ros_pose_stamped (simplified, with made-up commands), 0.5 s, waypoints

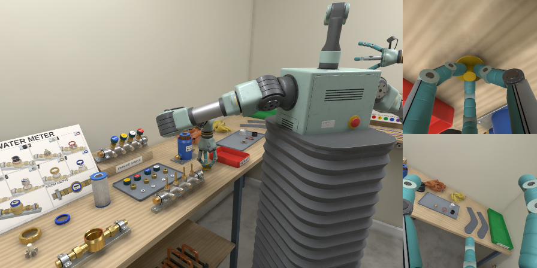R 304 -420 543, 76 65 -7, 65 -76 -1, 142, tips 0 -82 147, 71 41 147, -71 41 147. L 359 338 31, 0 0 -100, -41 91 0, 14, tips 0 14 145, 13 -7 146, -13 -8 145. Base. Camera -705 642 575, 92 -24 -33, -25 -97 0
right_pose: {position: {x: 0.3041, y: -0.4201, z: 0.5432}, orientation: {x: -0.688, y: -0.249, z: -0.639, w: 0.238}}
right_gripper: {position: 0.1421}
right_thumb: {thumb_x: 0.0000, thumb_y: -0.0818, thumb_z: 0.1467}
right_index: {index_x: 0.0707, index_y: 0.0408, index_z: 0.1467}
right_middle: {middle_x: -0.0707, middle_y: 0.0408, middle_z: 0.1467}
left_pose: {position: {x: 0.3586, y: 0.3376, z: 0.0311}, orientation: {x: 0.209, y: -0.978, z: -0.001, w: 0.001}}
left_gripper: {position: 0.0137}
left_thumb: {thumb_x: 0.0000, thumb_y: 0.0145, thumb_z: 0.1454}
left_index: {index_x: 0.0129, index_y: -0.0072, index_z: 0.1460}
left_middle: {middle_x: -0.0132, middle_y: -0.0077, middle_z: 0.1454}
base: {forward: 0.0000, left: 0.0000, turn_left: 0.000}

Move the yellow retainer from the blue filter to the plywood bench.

right_pose: {position: {x: 0.3043, y: -0.4207, z: 0.5430}, orientation: {x: -0.688, y: -0.249, z: -0.639, w: 0.239}}
left_pose: {position: {x: 0.3587, y: 0.3377, z: 0.0312}, orientation: {x: 0.213, y: -0.977, z: -0.001, w: 0.000}}
left_gripper: {position: 0.0240}
left_thumb: {thumb_x: 0.0000, thumb_y: 0.0206, thumb_z: 0.1458}
left_index: {index_x: 0.0188, index_y: -0.0107, index_z: 0.1465}
left_middle: {middle_x: -0.0187, middle_y: -0.0111, middle_z: 0.1460}
base: {forward: 0.0002, left: 0.0001, turn_left: 0.000}
